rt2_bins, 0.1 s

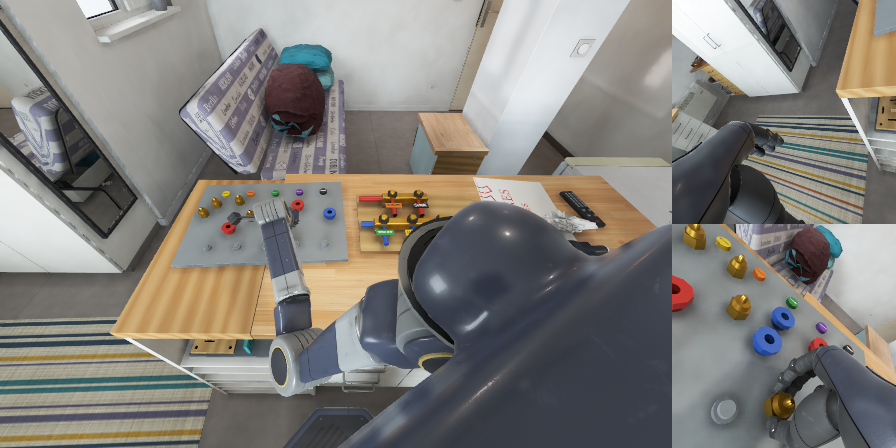R 569 -301 931, 0 0 -100, 75 -66 0, 23, tips 15 27 124, 24 64 125, 6 65 125, -10 40 63, -21 39 57. L 422 330 1065, 0 0 -100, -100 0 0, 96, tips 15 12 123, 21 -106 124, 4 -106 125, -13 -107 122, -28 -104 102. Base. Head -45 48. Camera 89 -54 1552, 47 -47 -74, -71 -71 0

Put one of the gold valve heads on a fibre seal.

0 128 128 129 128 128 128 233 128 128 128 128 128 128 128 128 128 128 128 128 128 128 128 128 128 128 128 128 128 0 128 128 128 128 128 128 128 128 128 128 128 128 128 128 128 128 128 128 128 128
